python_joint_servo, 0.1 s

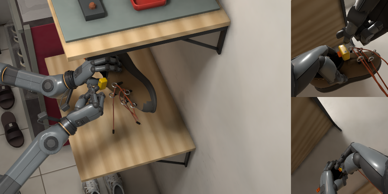R joints -1 21 -19 120 -35 -7 133, 570 -105 335, 53 84 12, 79 -54 31, 0, tips 10 53 116, 22 32 116, 6 45 68, -13 41 59. L joints 27 13 -37 88 -98 -33 119, 654 -58 305, 95 -27 -18, -19 -1 -98, 58, tips 17 -9 124, 27 -81 125, 6 -86 125, -16 -88 121. Torso joints 654. Camera 323 -1005 1558, 25 53 -81, 93 -36 5
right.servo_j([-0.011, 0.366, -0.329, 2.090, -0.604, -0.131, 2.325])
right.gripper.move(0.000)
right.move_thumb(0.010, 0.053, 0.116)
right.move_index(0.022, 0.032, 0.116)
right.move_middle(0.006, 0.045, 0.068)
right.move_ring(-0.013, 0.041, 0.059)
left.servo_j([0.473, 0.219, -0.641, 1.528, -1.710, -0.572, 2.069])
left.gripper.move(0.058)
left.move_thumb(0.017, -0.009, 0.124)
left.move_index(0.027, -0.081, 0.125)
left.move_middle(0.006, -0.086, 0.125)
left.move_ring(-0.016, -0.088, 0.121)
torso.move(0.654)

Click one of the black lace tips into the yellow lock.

right.servo_j([-0.013, 0.366, -0.329, 2.092, -0.605, -0.130, 2.325])
right.move_thumb(0.012, 0.046, 0.120)
right.move_index(0.023, 0.045, 0.123)
right.move_middle(0.006, 0.045, 0.065)
right.move_ring(-0.013, 0.042, 0.056)
left.servo_j([0.474, 0.220, -0.642, 1.530, -1.715, -0.577, 2.076])
left.gripper.move(0.043)
left.move_thumb(0.023, -0.060, 0.107)
left.move_index(0.027, -0.054, 0.119)
left.move_middle(0.006, -0.071, 0.122)
left.move_ring(-0.022, -0.082, 0.121)
